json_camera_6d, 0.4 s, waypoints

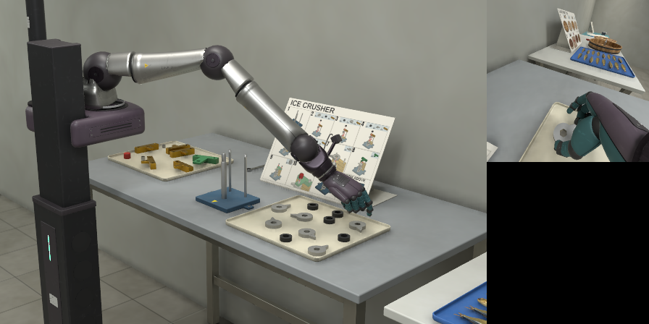R 324 133 2101, 33 76 57, 70 21 -68, 37, tips 15 11 124, 16 83 125, 6 44 74, -10 40 66, -21 39 60. Base. Camera 813, 0 -95 -30
{"arm": {"position": [0.324, 0.133, 2.101], "rotation": [0.633, -0.620, 0.465, 0.702, 0.206, -0.681], "gripper": 0.037, "thumb": [0.015, 0.011, 0.124], "index": [0.016, 0.083, 0.125], "middle": [0.006, 0.044, 0.074], "ring": [-0.010, 0.040, 0.066], "little": [-0.021, 0.039, 0.060]}, "base": [0.000, 0.000, 0.000]}

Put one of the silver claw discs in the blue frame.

{"arm": {"position": [0.322, 0.177, 2.114], "rotation": [0.656, -0.611, 0.443, 0.682, 0.229, -0.695], "gripper": 0.038, "thumb": [0.015, 0.011, 0.124], "index": [0.016, 0.083, 0.125], "middle": [0.006, 0.044, 0.074], "ring": [-0.010, 0.040, 0.066], "little": [-0.021, 0.039, 0.060]}, "base": [0.000, 0.000, 0.000]}
